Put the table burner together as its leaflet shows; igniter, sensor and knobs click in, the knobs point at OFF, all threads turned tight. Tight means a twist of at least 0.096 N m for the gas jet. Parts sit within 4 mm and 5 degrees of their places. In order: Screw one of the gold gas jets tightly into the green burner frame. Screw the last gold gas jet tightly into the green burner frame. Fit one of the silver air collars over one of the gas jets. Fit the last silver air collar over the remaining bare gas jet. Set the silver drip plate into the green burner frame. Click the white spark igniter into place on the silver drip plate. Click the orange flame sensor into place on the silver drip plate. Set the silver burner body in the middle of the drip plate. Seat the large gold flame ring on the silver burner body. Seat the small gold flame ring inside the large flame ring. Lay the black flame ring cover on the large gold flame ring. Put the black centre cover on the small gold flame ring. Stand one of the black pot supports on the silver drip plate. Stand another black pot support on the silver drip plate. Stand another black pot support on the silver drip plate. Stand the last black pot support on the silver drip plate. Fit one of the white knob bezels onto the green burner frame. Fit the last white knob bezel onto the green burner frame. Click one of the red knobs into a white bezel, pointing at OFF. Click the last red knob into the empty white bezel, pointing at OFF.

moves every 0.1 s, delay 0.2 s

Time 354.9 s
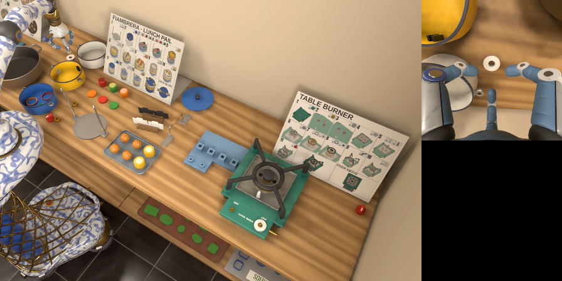C555 R320790598500600499444501583052t500466634i529517635m471517634e308707521

hold
hold
hold
R501510500500496500500
R501520501500492500500
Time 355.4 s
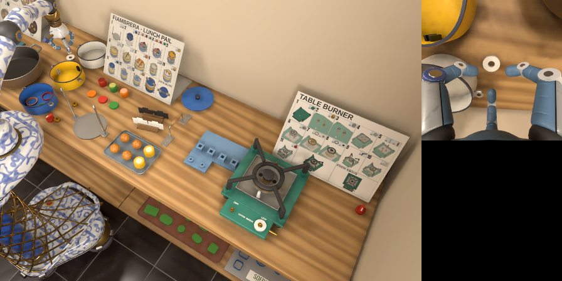C555 R320791599500600500444500583052t500466634i529517635m471517634e308707521

R501524501500493500500
R500520501
R500513500
R500506500
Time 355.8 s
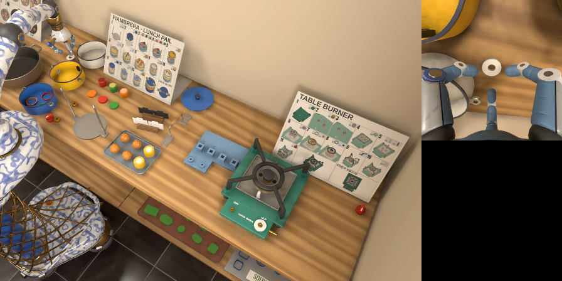C555 R320797599500600500437500578052t500466634i529517635m471517634e309711522

R500503500
hold
hold
hold
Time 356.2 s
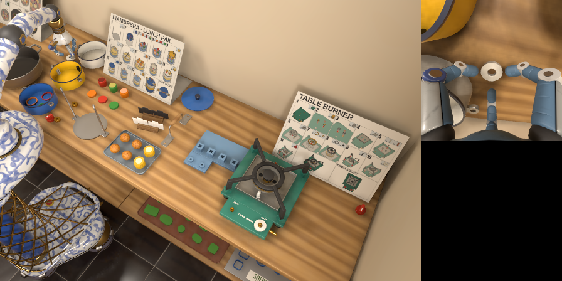C555 R320801599500600500437500578052t500466634i529517635m471517634e309713522

hold
R500506499
R501512499
R501515499
R500513500501499500500
R500508500
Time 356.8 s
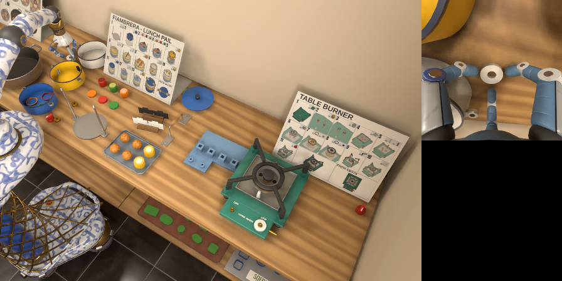C555 R320804598500600500437500578052t500466634i529517635m471517634e309714522

R500503500
Rt500500501
Rt500503499i497498499m502499499
Rt500509498i492495498m507496498
Rt500501500i498499500m501499500
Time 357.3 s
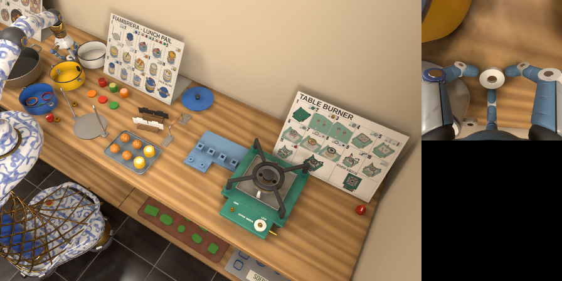C555 R320807599500600500436500577052t500466634i529517634m471517634e309715523

Rt500501499i497498498m504498498
Rt500501499i497498498m503498498
R500499500
R500495500
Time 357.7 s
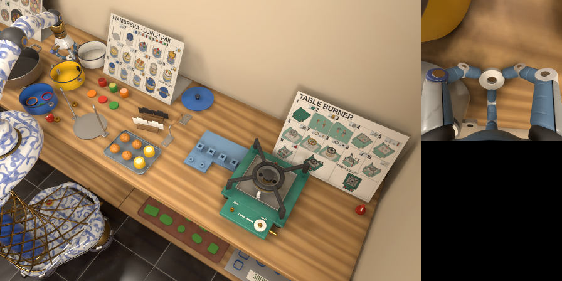C555 R320807599500600500436500577042t500471633i525514633m475515633e309715523

R500491500t500504499i496498499m505498499
R500488499
R500485499
R500484500
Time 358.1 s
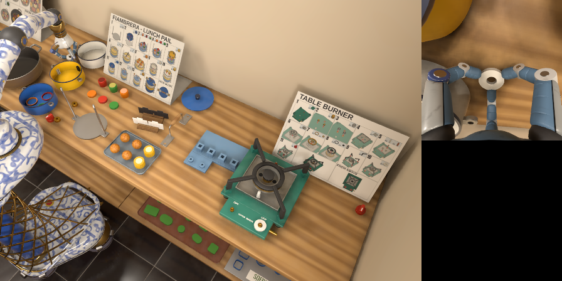C555 R320805599500600500436500577039t500472632i523513632m476514632e309714523

R500489500i496498498m504497498
hold
hold
hold
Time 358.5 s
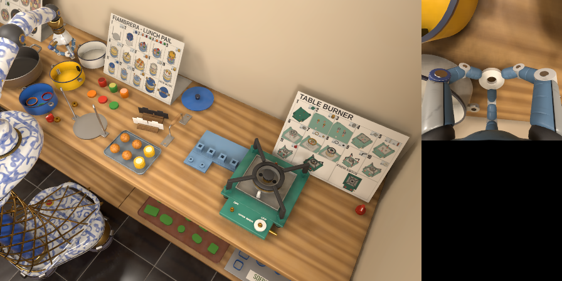C555 R320800599500600501436500577038t500473632i523513632m477514632e309711522

R500491500
R500481500
R500470499
R500463499
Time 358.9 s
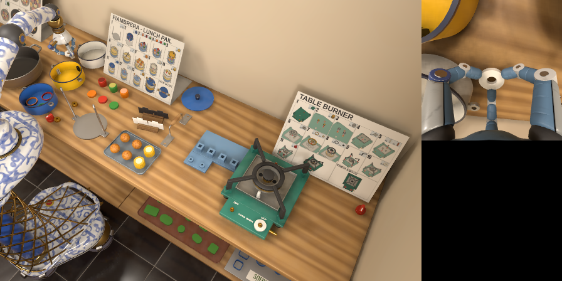C555 R320799599500600500436500577038t500473632i523513632m477514632e309710521

R500456499
R500454499
R500457499
R500464499
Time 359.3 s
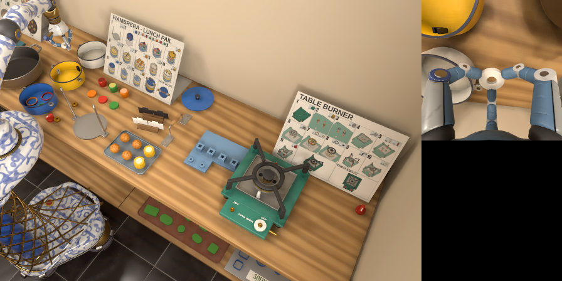C555 R320784599500600501436499577038t500473632i523513632m477513632e309703519

R500472500
R500481500
R500490500
hold
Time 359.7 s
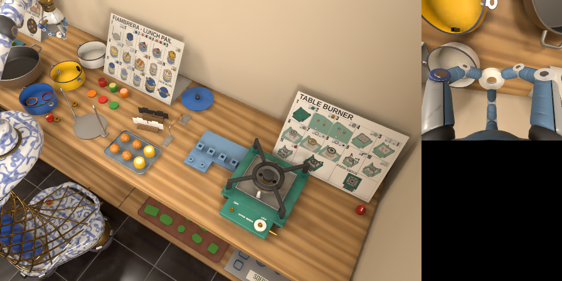C555 R320768599500600501436499577038t500473632i523513632m477513632e308699518

hold
hold
B500499500
Ri496499499 B500496500
B500492500
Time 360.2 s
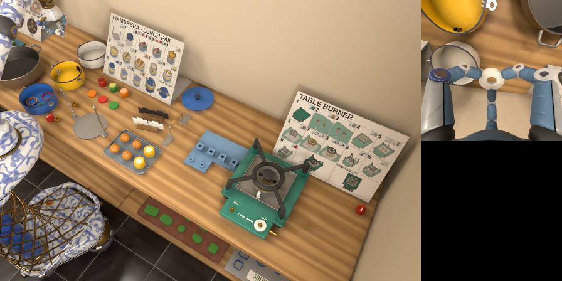C555 R320766599500600500436500577038t500473632i523513632m477513632e308700518

R501499499 B500488500
B499484500
B499480500
B499475500
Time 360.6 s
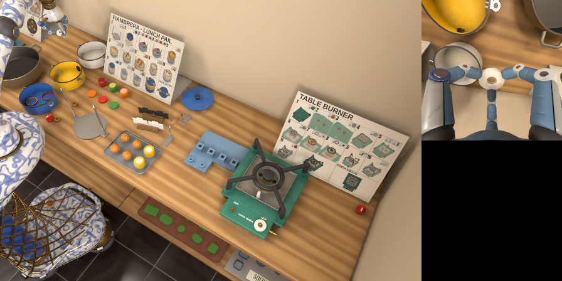C555 R323766597500600500436500577038t500473632i523514632m477513632e311700516

B499471500
B499467500
B499464500
Rm505498497 B499460500
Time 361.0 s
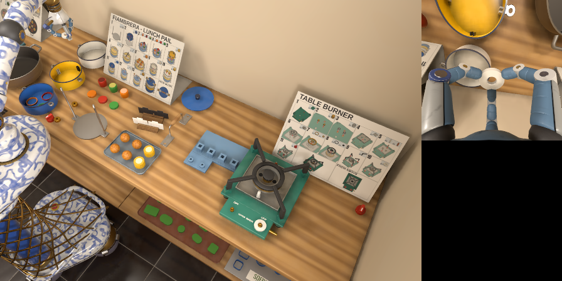C555 R331766591500600500436500577038t500473632i523514632m477513632e319700510

B499456499
B499452500
B498450500
B498447500
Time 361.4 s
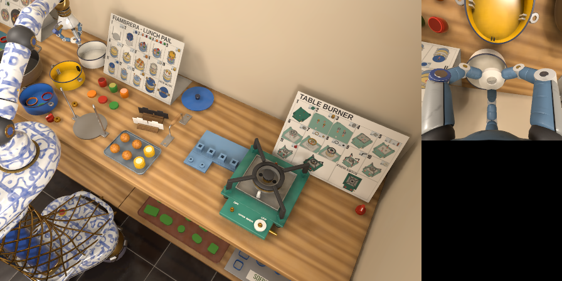C555 R345766582500600500437500577038t500473632i523514632m477514632e333700501

B498443500
B498441500
B498438499
B498437499
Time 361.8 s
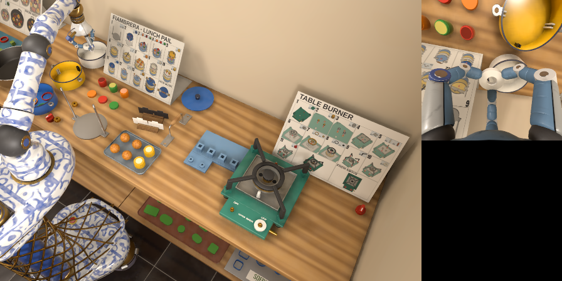C555 R363766570500600500437500577038t500473632i523514632m477514632e351700489

B498435500
B498433500
B498431500
B498430500
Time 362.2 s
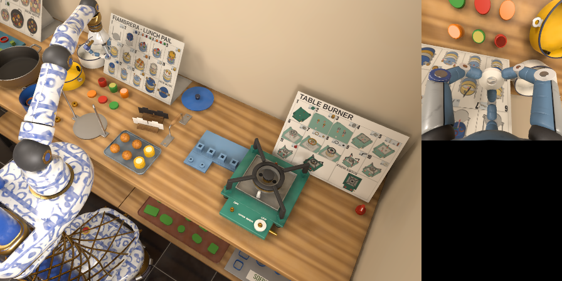C555 R385766556500600500437500577038t500473632i523514632m477514632e373700475

B498429500
B498429500
B498428499
B498427499
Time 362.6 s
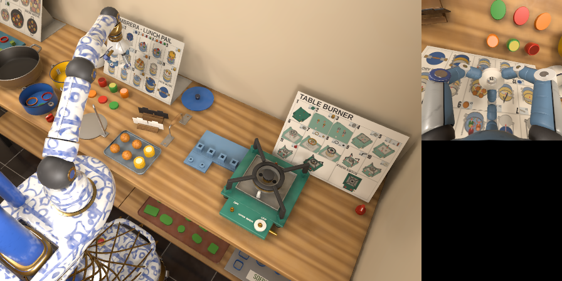C555 R410766539500600500437500577038t500473632i523514632m477514632e397700459

B497428500
B497428500
B498428500
Ri495498498m504498499 B498429500
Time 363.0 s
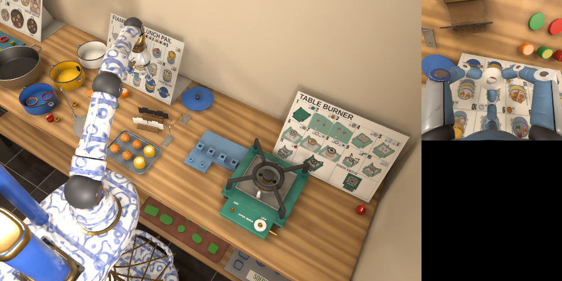C555 R435766523500600500437500577038t500473632i523514632m477514632e422699442

B498431500
B498432499
B498433499
B498435500
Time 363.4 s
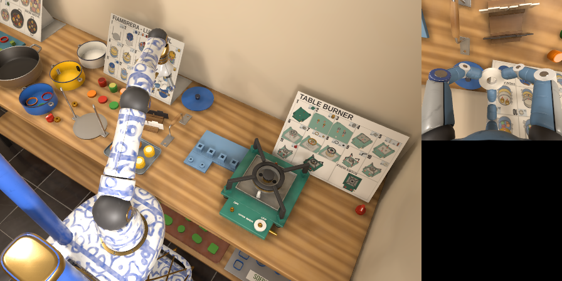C555 R459766506500600500437500577038t500473632i523514632m477514632e447699425

B498437500
B498440500
B498442500
B498444500
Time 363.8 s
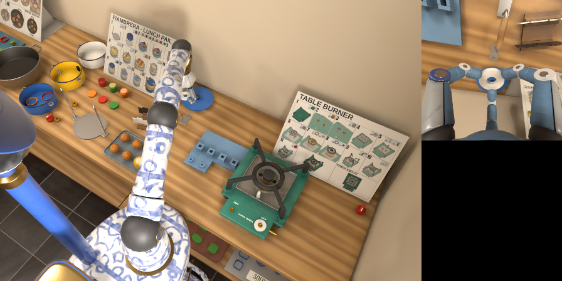C555 R482766491500600500437500578038t500473632i523514632m477514632e470699410

B499448499
B499451500
B499455500
B498457500
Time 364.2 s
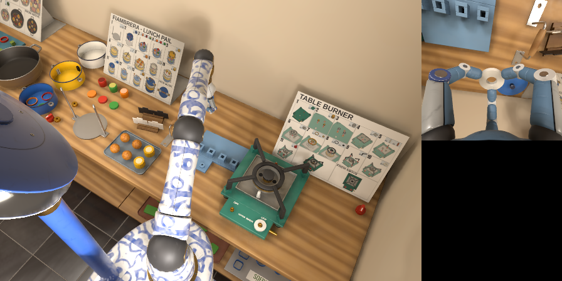C555 R502766478500600500437500578038t500473632i523514632m477514632e489699397

B498461500
B499465500
B499469500
B499472500
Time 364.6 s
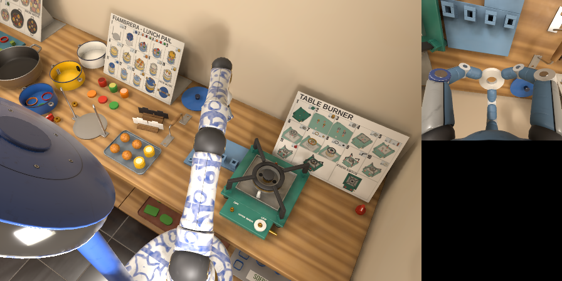C555 R517766468500600500437500578038t500473632i523514632m477514632e504699387

B499476500
B500481500
B500486499
B500489500
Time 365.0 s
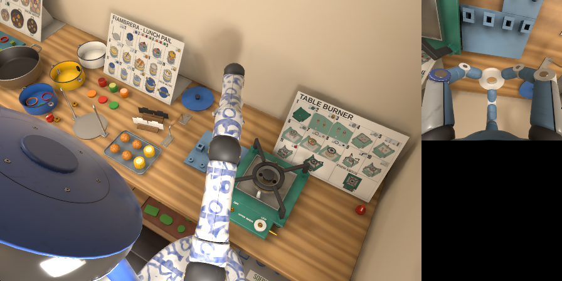C555 R527766461500600500437500578038t500473632i523514632m477514632e514699380

B500493500
hold
hold
hold
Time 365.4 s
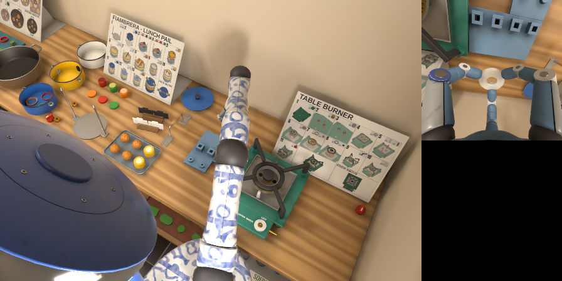C555 R531766459500600500437500578038t500473632i523514632m477514632e518699378

hold
hold
hold
R499490491
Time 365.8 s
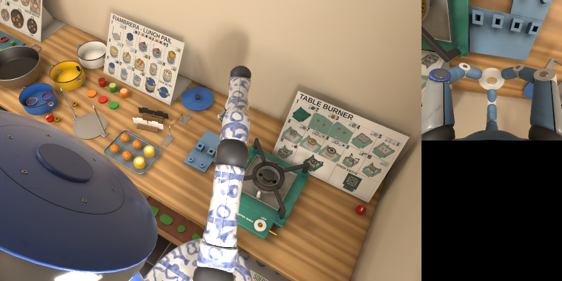C555 R531766459500600500437500578038t500473632i523514632m477514632e518699378

R499481480
R498477463
R497482449t500502500i495499498m505498498
R496488441
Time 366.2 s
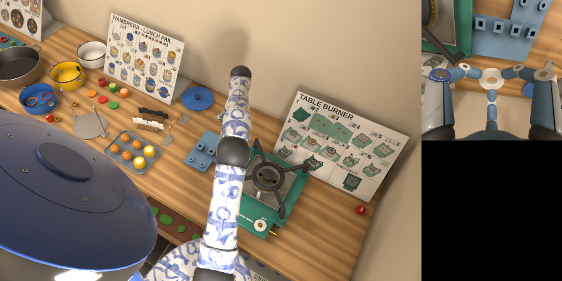C555 R531761453500600501437499578038t500473632i523514632m477514632e518692374

R496492439
R497496439
R497499438
R496502438498499500500
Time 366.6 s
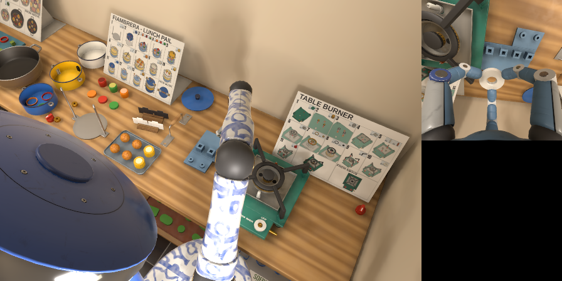C555 R529757430500600502437499578038t500473633i523514632m477514632e517669355

R496505439
R496508440
R497511441
R497516445
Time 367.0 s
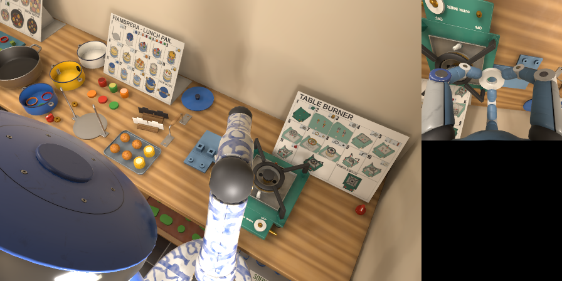C555 R527758404500600501437499577038t500473633i523514632m477514632e514657335

R498521452
R499523469
R499521485
R500515496
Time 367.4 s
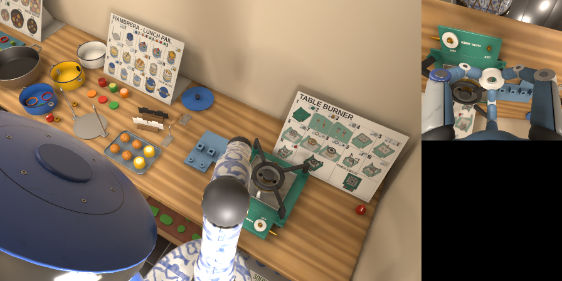C555 R525765382500600501437499577038t500473633i523514632m477514632e511651320

R500508499
R500503500
hold
hold
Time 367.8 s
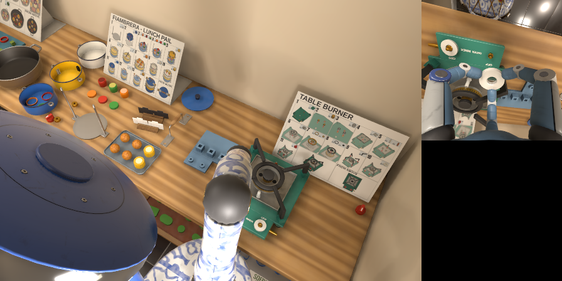C555 R525771380500600500437500577038t500473633i523514632m477514632e511652322

hold
hold
R500509499
R500519498
R501530497
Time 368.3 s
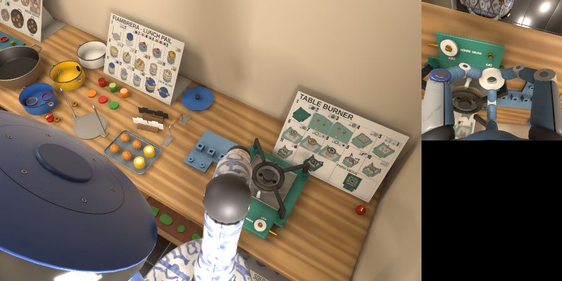C555 R525771380500600500437500577038t500473633i523514632m477514632e511652322

R501535496
R501533497
R500526498t500502499i496498498m506499498
R500516499
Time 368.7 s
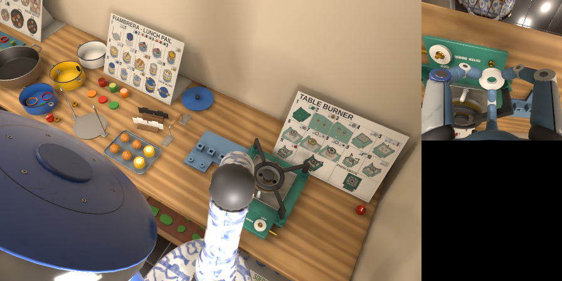C555 R525784379500600500437500577038t500473633i523514632m477514632e514655330

R500507500
R500502500m505498498
R500501500i496498498m504498498
Rt500501499i497499498m503498498
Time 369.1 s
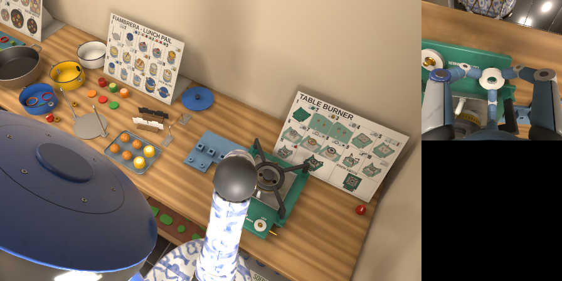C555 R525790379500600500437500577038t500473633i523514632m477515632e516657336

hold
Ri497499499
hold
hold
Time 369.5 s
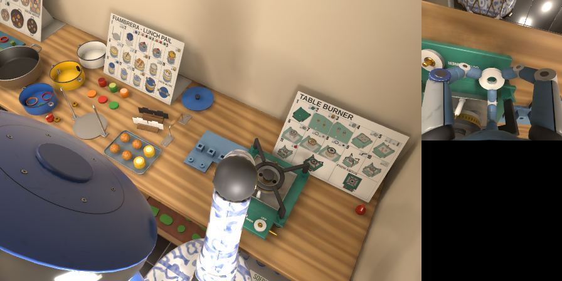C555 R525790379500600500437500577038t500473632i523514632m477514632e516658337

R500503499
R500507498
R500511498
R500512499m504499499
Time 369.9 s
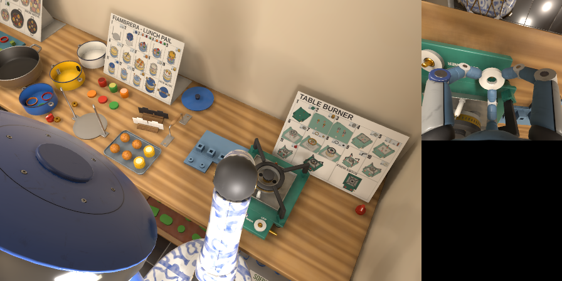C555 R525791378500600500437500577039t500473632i523514632m477514632e516658337

R500511500
R500509500i496499498
R500505500t500502499
hold
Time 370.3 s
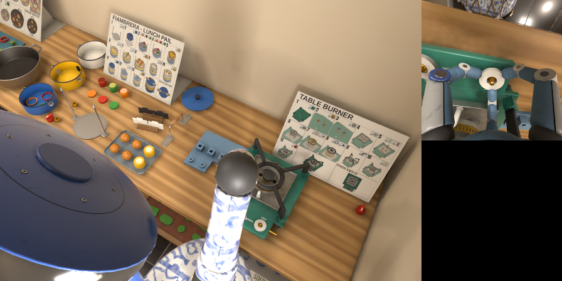C555 R525796378500600500437500577039t500473632i523514632m477514632e517660341

hold
Rt500501499i498499499m502499499
Rt500499500i500499500m501500500
Ri501500500m499500500
Rt500498500i501501500m498501500
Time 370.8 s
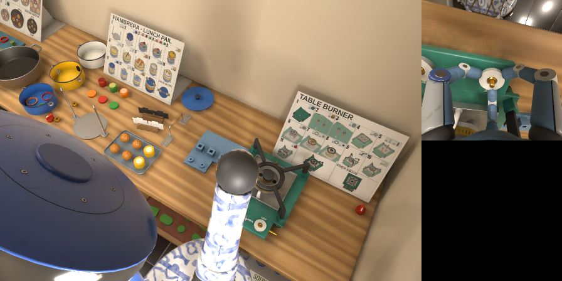C555 R525796378500600500437500577038t500473632i523514632m477514632e518660342

Rt500498500i502502500
Rt500497500i502502500m497502500
Ri502502500
hold
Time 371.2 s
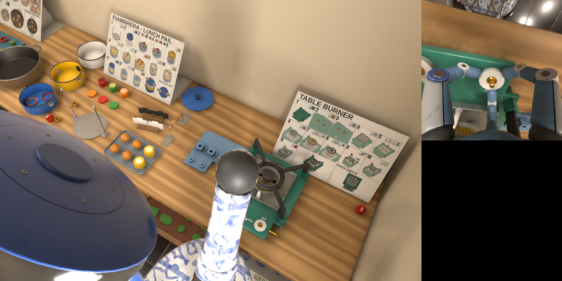C555 R525796378500600500437500577042t500471632i525514632m475515632e518660342

hold
hold
R500490500
R500478500
R500466499
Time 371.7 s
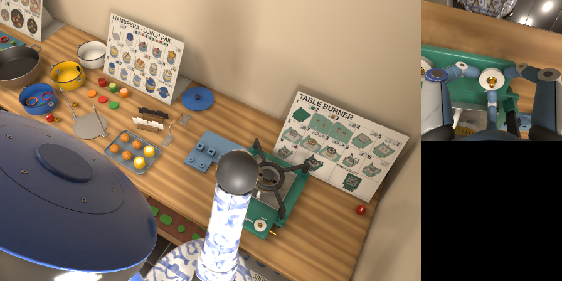C555 R525796378500600500437500577046t500469632i527516632m473516632e518660342

R500459499
R500455500i501500501m499500501
R500455500
R500463500
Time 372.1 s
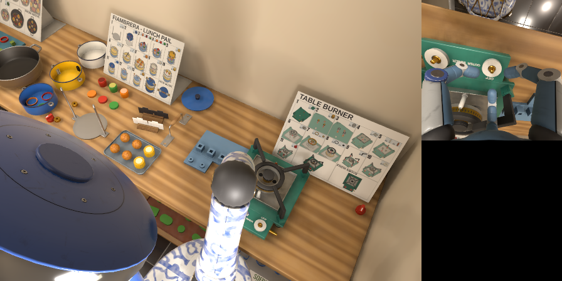C555 R525784378500600500437500577047t500469632i527516632m473516632e515655331

R500473500
R500485500
hold
R500499500
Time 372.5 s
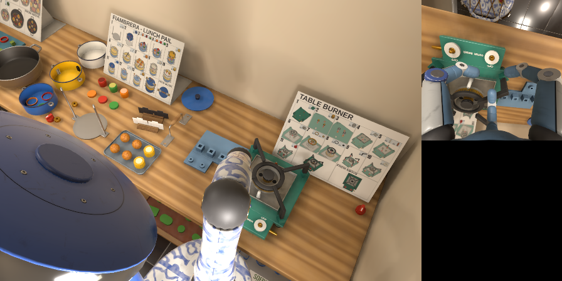C555 R525768378500600501437500577048t500469632i528516633m472517633e510651318

hold
hold
hold
Rt500498503i502501502m498500502
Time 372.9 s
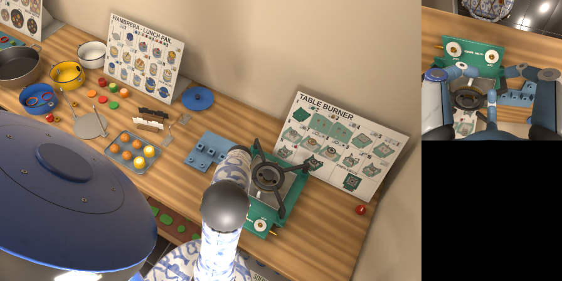C555 R525767378500600500437500577048t500469632i528516633m472517633e510651318

Rt500487510i511506510m489506510
Rt500470515i527515515m474515515
Rt500460512i535520512m465520512
Rt500463504i531518504m469518504
R500500500i519511499m481511499
hold
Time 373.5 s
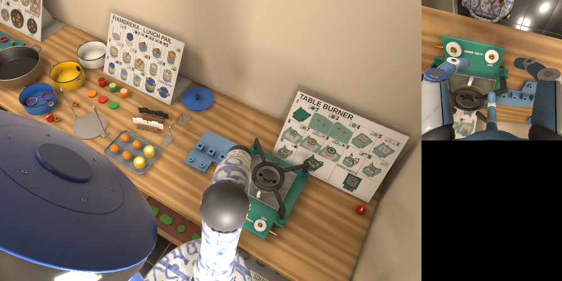C555 R525767378500600500437500577104t500441647i552530648m448530648e510651318

hold
Rt500499500
hold
R505496500500501500500t500502500i499499500m502499500
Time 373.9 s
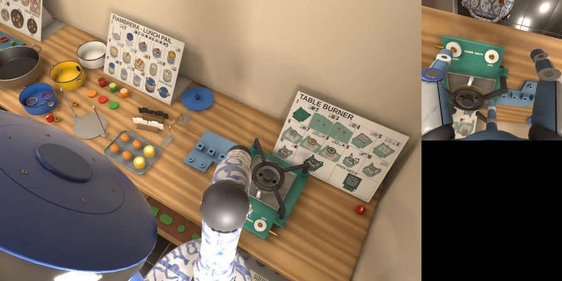C555 R525767378500600500437500577142t500419647i571541647m429541647e510651318

R514489500500503500500t500502500
R522486501500505499500t500503500i498499500m502499500
R528489501499506499500t500504501i495497502m505497502
R531493501499507500500t500502500i498500500m501499500
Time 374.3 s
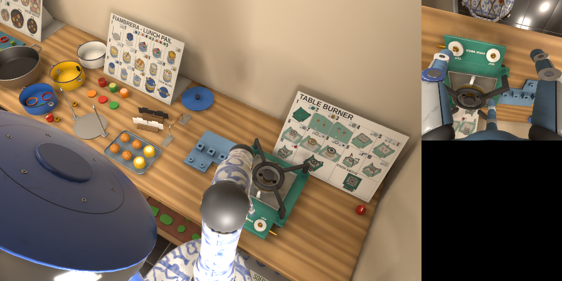C555 R528765378500600500438500578142t500420647i570540647m431540647e510651317

R533496501500507500500t500504500i497498500m503498500
R533497501500507499500i498499499m502499499
R532498501500506499500t500503500i498499499m502499499
R532500501500507499500t500503499i497499499m503499499
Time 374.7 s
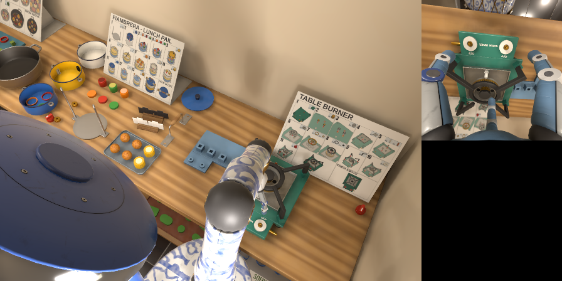C555 R540762378500600499446500584137t500423647i566538647m434538648e513651318

R532500501500507499500t500503500i497498500m503498500
R532500501500507499500t500503500i496498500m504498500
R532501502500507499500t500503500i496497500m504498500
R532501502500507499500t500503500i496498500m504498500
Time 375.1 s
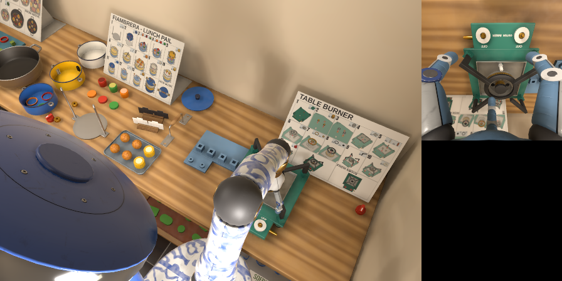C555 R554761379501600499454501589129t500428647i563536647m438536647e517652322

R533502501500507499500t500503500i496498500m504498500
R532502501500506499500t500507500i496498500m504497500
R532502501500507499500t500503500i496498500m504497500
R532503501500507499500t500507500i496497500m504497500
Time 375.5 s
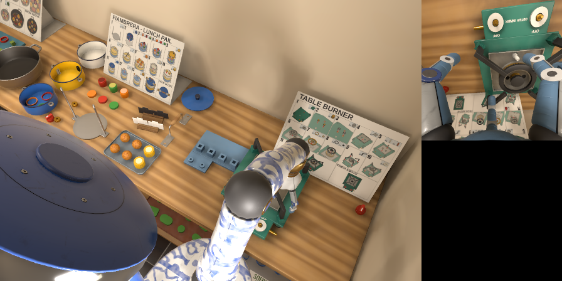C555 R567762379501600499463502593120t500432647i558534647m442534647e523655326

R532504501500507499500t500501500i496497500m504498500
R532504501500507499500t500507500i496497500m504498500
R532503501500507499500t500501500i496498500m504498500
R532504501501506499500t500507500i495498500m504498500
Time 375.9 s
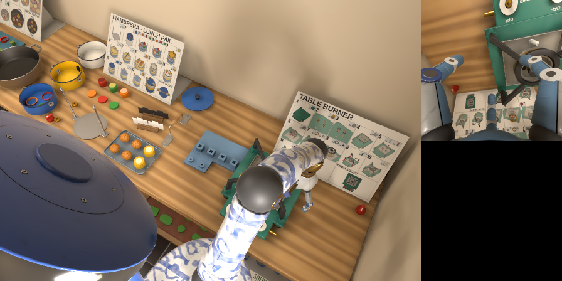C555 R581763379502600498473502596108t500438647i554531647m447531647e530658331

R532504501501506499500t500502500i495498500m504498500e514512512
R532505501500507499500t500507500i496497500m504498500e515513513
R531505502500507499500t500502500i496497500m504497500
R532506501500507499500t500506500i496497500m504497500
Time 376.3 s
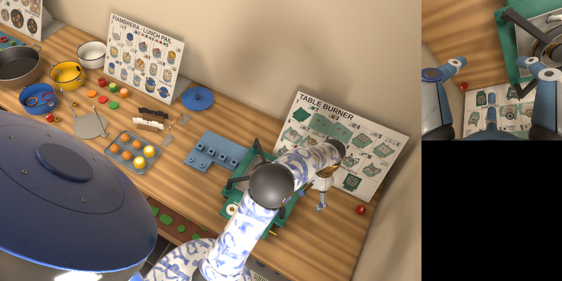C555 R594765380502600498482502598097t500443647i548528647m451528647e536663336

R533506501501507499500t500501500i496498500m504497500
R532507501501507499500t500506500i495498500m504498500
R532507501500507498500t500503500i496498500m505498500
R532507501500507498500t500504500i496498500m505498500
